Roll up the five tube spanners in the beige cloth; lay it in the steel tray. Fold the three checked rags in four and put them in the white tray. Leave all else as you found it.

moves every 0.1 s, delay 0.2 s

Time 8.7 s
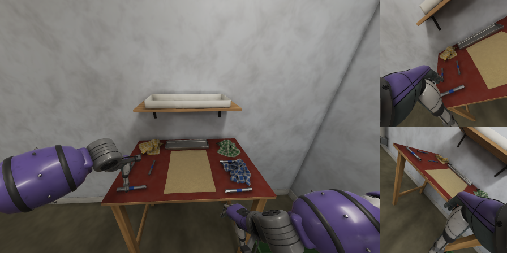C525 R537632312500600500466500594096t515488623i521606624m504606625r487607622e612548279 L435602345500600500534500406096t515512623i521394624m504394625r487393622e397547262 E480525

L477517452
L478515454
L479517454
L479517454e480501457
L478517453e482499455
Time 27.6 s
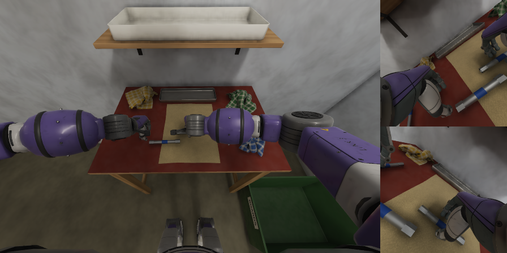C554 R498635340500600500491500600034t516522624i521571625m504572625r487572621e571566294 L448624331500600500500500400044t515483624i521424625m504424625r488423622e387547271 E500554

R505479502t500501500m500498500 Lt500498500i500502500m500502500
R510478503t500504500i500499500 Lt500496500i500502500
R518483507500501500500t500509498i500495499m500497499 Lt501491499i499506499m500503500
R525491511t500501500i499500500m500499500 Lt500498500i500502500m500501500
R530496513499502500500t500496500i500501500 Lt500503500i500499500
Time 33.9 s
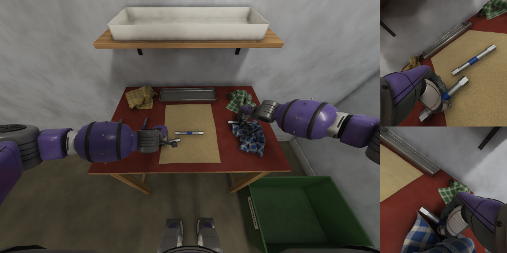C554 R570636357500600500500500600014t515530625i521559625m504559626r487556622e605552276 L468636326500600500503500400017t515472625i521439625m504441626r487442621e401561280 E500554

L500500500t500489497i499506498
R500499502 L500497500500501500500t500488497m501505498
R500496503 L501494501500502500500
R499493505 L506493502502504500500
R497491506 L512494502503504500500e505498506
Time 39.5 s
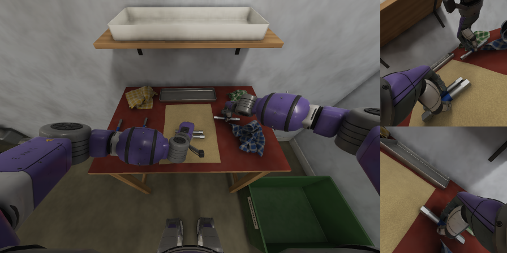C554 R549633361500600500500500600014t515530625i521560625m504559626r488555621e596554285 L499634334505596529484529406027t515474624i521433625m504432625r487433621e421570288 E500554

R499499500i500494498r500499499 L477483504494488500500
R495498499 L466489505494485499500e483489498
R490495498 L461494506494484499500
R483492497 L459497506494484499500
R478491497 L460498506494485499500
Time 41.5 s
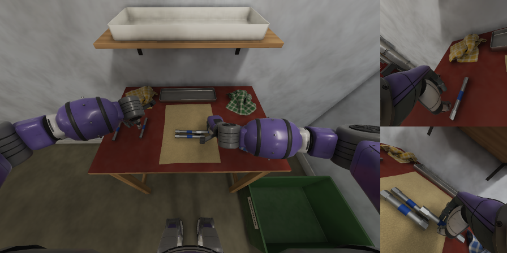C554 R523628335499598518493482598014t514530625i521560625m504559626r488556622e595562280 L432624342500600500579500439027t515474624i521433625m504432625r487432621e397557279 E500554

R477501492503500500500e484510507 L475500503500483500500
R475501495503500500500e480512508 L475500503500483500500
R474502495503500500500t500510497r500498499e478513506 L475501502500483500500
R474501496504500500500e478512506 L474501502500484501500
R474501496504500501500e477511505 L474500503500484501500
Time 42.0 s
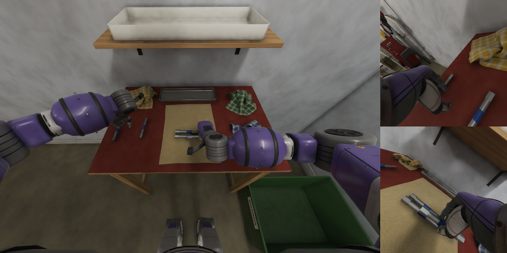C554 R511628329498597524492476597014t514530625i521560625m504559626r488556622e588568282 L419624344500600500594500465027t515474624i521433625m504432625r487432621e396556278 E500554

R476504496503500501500 L475501503500483500500
R479506497503500500500 L477500503500484500500
R485509498 L480501502500487500500
R492509499 L485500501500491500500
R497506500 L492500500500495500500
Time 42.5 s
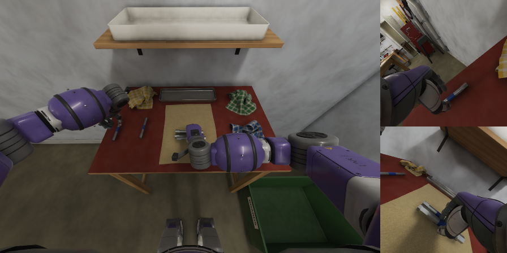C554 R499630328498596529492471595014t514530625i521559625m504559626r487556621e577575284 L406624345500600500600500494027t515474624i521433625m504432625r487432621e397556279 E500554

R500502500
hold
hold
R500500500500501500500
R500501500500502500500
R500502501500502500500
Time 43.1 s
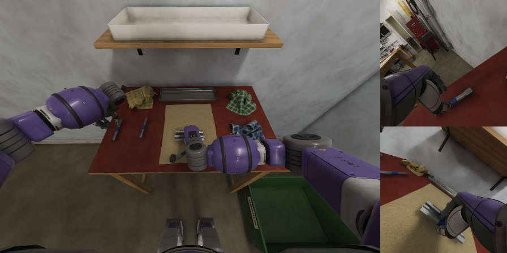C554 R498632328498596530492470595014t514530625i521559625m504559626r487556621e575576284 L403624345500600500600500500027t515474624i521433625m504432625r487432621e397556279 E500554

R500501501500502500500
hold
hold
Rt500508499i500496499r500499500
Rt500503500i500499500m500499500r500499500
Rt500499500i500501500m500501500r500501500
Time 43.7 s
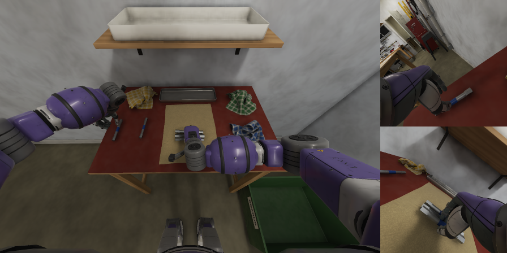C554 R498633328499596530495470595014t514530625i521559625m504559626r487556621e574577283 L403624345500600500600500500027t515474624i521433625m504432625r487432621e397556279 E500554

Ri500502500m500502500r500502500
Rt500498500i500503500m500503500r500503500
R500501500t500496500i500506500m500507500r500510500
Rt500497500
hold
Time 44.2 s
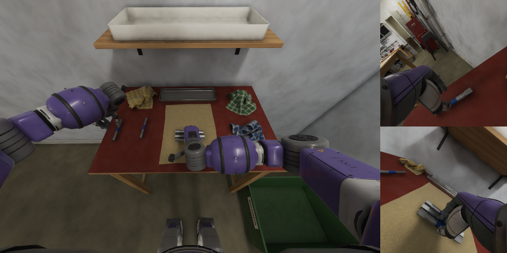C554 R498633328499596530495470595017t514529625i521561625m504560625r487557621e574577283 L403624345500600500600500500027t515474624i521433625m504432625r487432621e397556279 E500554

hold
hold
hold
hold
hold
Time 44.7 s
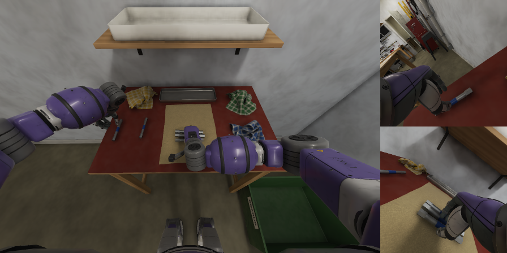C554 R498633328499596530495470595025t514526625i521566625m504566625r487566621e574577283 L403624345500600500600500500027t515474624i521433625m504432625r487432621e397556279 E500554

hold
hold
hold
R501491499498500500500
R505483497496500500500e508490506
R516481494494500500500e519486503
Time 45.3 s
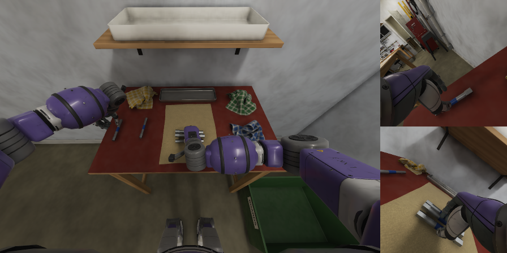C554 R498633328499596530495470595025t514526625i521566625m504566625r487566621e574577283 L403624345500600500600500500027t515474624i521433625m504432625r487432621e397556279 E500554

R528486489493499499500t501501500e529484497
R538491486493499499500e537484490
R541497484493499500500e540483485 L501500500
R543499484493499500500e541481481
R542498485494499499500e538479479
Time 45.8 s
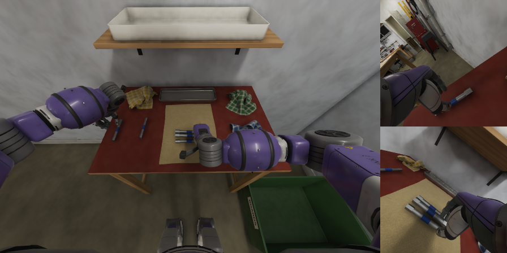C554 R508626324499598520494480598024t515527625i521566625m504566625r487566621e585571283 L403624345500600500600500500027t515474624i521433625m504432625r487432621e397556279 E500554

R543498484493499499500e537478477
R543498484493499499500e536476475
R543498484493499499500e534474473
R541498485494499500500e530474472
R533499487495499500500
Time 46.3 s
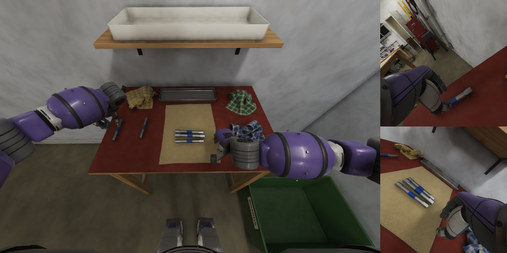C554 R530625314500600508492492599024t515527625i521566625m504566625r487566621e605560271 L403625345500600500600500500027t515474624i521433625m504432625r487432621e398556279 E500554

R525499491496499500500
R512499496
hold
hold
R500500500
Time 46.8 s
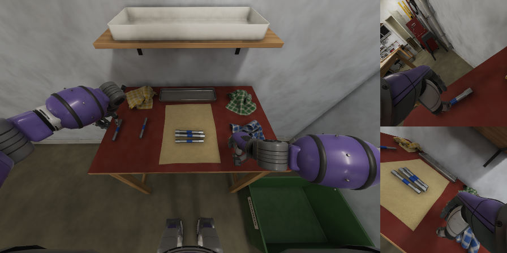C554 R545624308499600500490499600024t515527625i521566625m504566625r487566621e616550260 L403624345500600500600500500027t515474624i521433625m504432625r487432621e397556279 E500554

hold
Lt499504501i501494502m500498501r500501500
Lt499515503i501483503m500488503r501512493
Lt500528501i502470501m501475502r502525476
Lt500532498i502470498m502467500r502527455
Lt501524496i502479496m502473498r502516456
Li501490497
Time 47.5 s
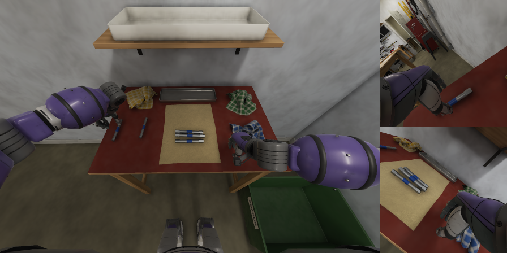C554 R546624308500600500490500600024t515527625i521566625m504566625r487566621e616550260 L403624345500600500600500500055t514488627i522416628m504421628r488445613e397556279 E500554

Lr500498488
Lr500498495
hold
hold
hold
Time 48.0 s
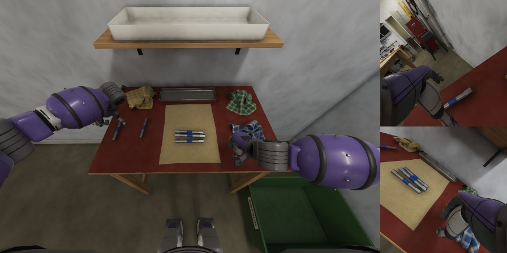C554 R546624308500600500490500600024t515527625i521566625m504566625r487566621e616550260 L403624345500600500600500500096t515512623i523396625m506394626r490460568e397556279 E500554

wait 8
Lt500498501i500501500
L500501500t500488502i500506501m500506500
L500502501t500482502i500511501m500511500
L500503501t500485501m500511500
L499504500t499490500m500511500
L499504500t499490500i500505499m500511500
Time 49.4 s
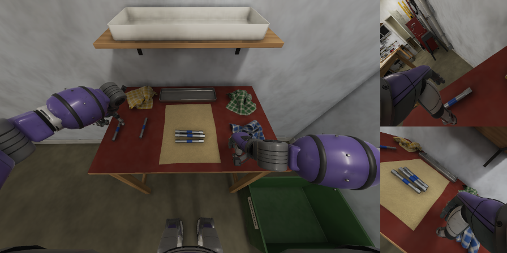C554 R546624308500600500490500600024t515527625i521566625m504566625r487566621e616550260 L403625345500600500600500500080t516499625i523406627m506402626r490460566e398556279 E500554

L500504500t500487500i500508499m500512500
L500504501t500488500i500509500m500512500
L500504501t500490500i500510500m500512500
L500504500t500492500i500511500m500512500
L500505500t500498500i500511500m500511500
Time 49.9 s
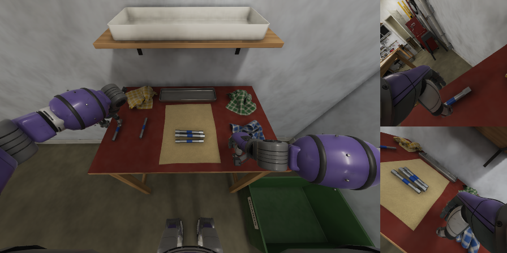C554 R546624308500600500490500600024t515527625i521566625m504566625r487566621e616550260 L403627346500600500600500500049t515482625i523416626m506419626r490460566e398557280 E500554

L500505500t500497500m500506500
L500504500t500498500i500506500m500503500
L500504500t500496499i500502499m500502499r500500499
L500504501t501492498i500504499m500504499r500500497
L500505501t500499500i500502500m500501500r500501500
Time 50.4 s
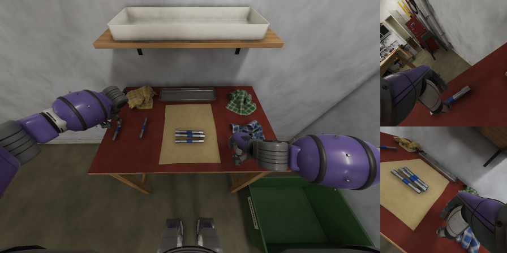C554 R546624308500600500490500600024t515527625i521566625m504566625r487566621e616550260 L403629346500600500600500500031t515476625i523429626m506431626r490460566e399558280 E500554

L499504500m500499500r500500501
L499503500
L500502500
L501503500
L500504500
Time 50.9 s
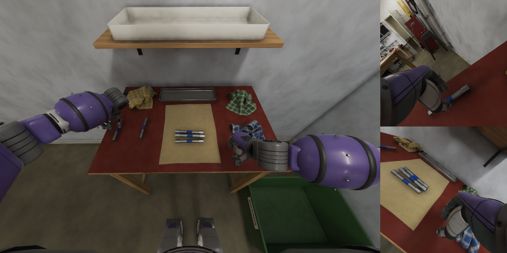C554 R546624308500600500490500600024t515527625i521566625m504566625r487566621e616550260 L402631346500600500600500500027t515474625i523432626m506432625r490460566e400559280 E500554

L500506500
L500507500
L500508500
L500508500
L500507500
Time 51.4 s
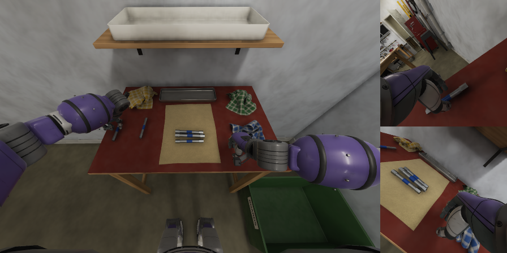C554 R546624308500600500490500600024t515527625i521566625m504566625r487566621e616550260 L402634346500600500600500500028t515474625i523432626m506431625r490460566e401560280 E500554

L500505500
hold
L500501500
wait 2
Lt500494500i500506500m500504501
Lm500504500
Lt500494500i500506500m500505500
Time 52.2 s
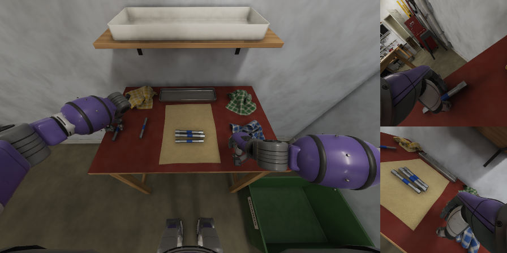C554 R546624308500600500490500600024t515527625i521566625m504566625r487566621e616550260 L402636346500600500600500500028t515474625i523432626m506431625r490460566e402561280 E500554

Lt500493500i500506500m500506500
Li500506500m500505500
Lt500493499i500506500m500505500
Lt500497499i500502499m500506500
L499501500500500501500m500503500
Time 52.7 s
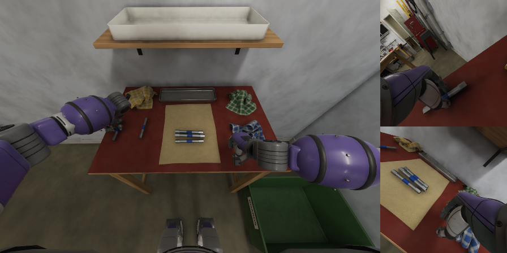C554 R545624308500600500490500600024t515527625i521566625m504566625r487566621e616550260 L403636346501600500600499500014t515469625i523440626m506439626r490460566e402561280 E500554

Lt501491498i500505499m500502499r500500499
Lt501486496i499506498m500502497r500500497
Lt502485496
Lt501487496i499506498m500503498r500500497
Lm500504499r500500497
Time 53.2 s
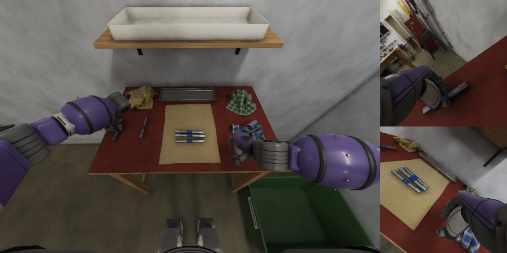C554 R545624308500600500490500600024t515527625i521566625m504566625r487566621e616550260 L402636346500600500600500500012t515468625i524442626m506441626r490459565e402561280 E500554

Lt501489497m500503499
Lr500500497
hold
hold
Lr500499498
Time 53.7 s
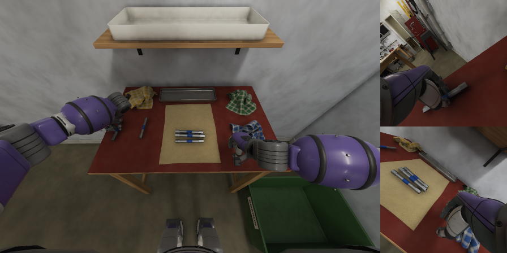C554 R545624308500600500490500600024t515527625i521566625m504566625r487566621e616550260 L402636346500600500600500500011t515467625i524442626m507441625r490459561e402561280 E500554

hold
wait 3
L500494499
L502487497500501500500
L508486492500506500500t502491498e488490494
L515491486500511500500t501496499
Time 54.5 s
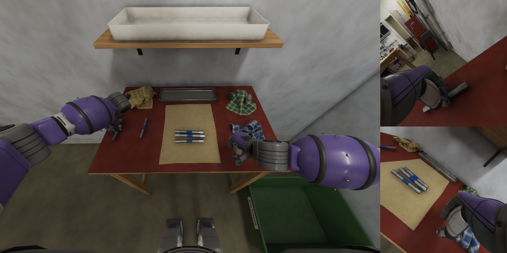C554 R546624308500600500490500600024t515527625i521566625m504566625r487566621e616550260 L403635346500600500600500500009t515466625i524442626m507441625r490458558e401561280 E500554

L518495483500514500500t500498499m500501500r500499499
L519498483500515500500t499504502i500499501m500499502r500501508
L521500483499515499500t499501502i500502501m500502502
L521500482499516499500m500503501
L520499482500515500500t500497500i500503500m500505500
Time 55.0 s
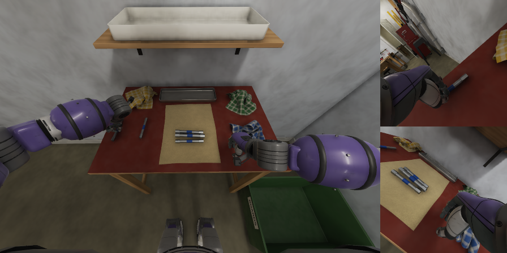C554 R546624308500600500490500600024t515527625i521566625m504566625r487566621e616550260 L409631340499600501599501484000t516457622i523447624m506444624r490458558e395558275 E500554

L521499482500515500500m500502499
L515500488500511500500t501493498i499504499m500503499r500500499
L506500495t501491497i499505498m499504498r500500497
Lt501491497
Lt501496499i500502499m500501499r500500497
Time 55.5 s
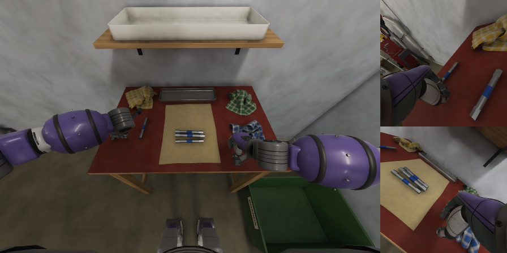C554 R546624308500600500490500600024t515527625i521566625m504566625r487566621e616550260 L420630331500600500590500457000t515458624i524449626m506447625r490459566e391558270 E500554

L500500500500500500500t501497499r500500498
Lt501503501i501494502m500502499
Lt500520503i501479504m499511485
Lt499531503i497460502m499513467r500500502
Lt500549498i494455498m501508457r500500504
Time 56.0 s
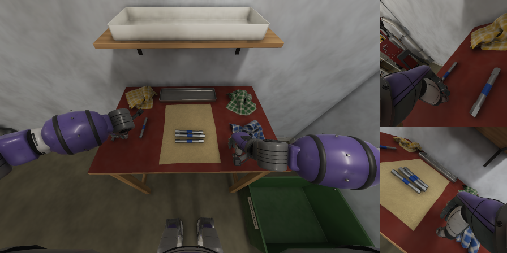C554 R546624308500600500490500600024t515527625i521566625m504566625r487566621e616550260 L420630330500600500590500456000t515459625i524446626m506448624r490459562e391558270 E500554

Lt501536497i492467495m501498466
Lt500526495i493482495
Lt500511497r500500501
Lm500499498
Lt500502500
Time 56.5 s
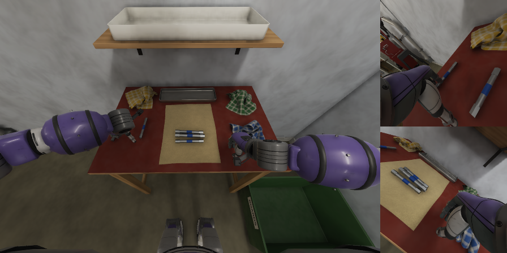C554 R546624308500600500490500600024t515527625i521566625m504566625r487566621e616550260 L420630330500600500590500456066t515509624i517399625m506457576r490459566e391558270 E500554

Lt500490501i499503500
L498500501500499500500t500484501i499509500
L497500503500497500500t500484499i500510500
L495500505500496500500t500488493
L494501506500496500500t500488485i500507491
L494500506500496500500t500490485i500511484
